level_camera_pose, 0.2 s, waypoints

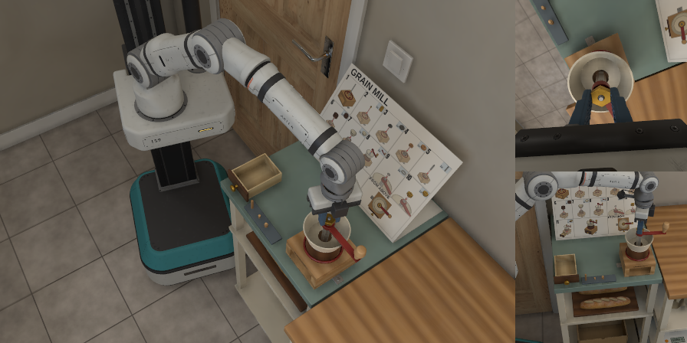R 168 1014 594, 0 100 1, 97 0 24, 26. Base. Camera 1224, 0 81 58, 100 0 0
R542754399500600501597500524026 B500500500

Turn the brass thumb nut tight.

R542754399500600501596501474000
